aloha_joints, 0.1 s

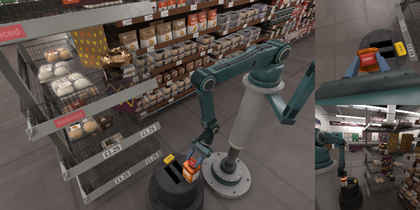R joints -34 91 112 -14 -56 -22, 304 260 549, 39 42 -82, 74 -67 0, 47. Camera 360 768 1363, 17 -75 -64, -98 -18 -6
[-0.600, 1.584, 1.952, -0.237, -0.983, -0.392, 0.43]

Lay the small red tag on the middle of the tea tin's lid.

[-0.601, 1.608, 1.925, -0.236, -0.981, -0.389, 0.33]
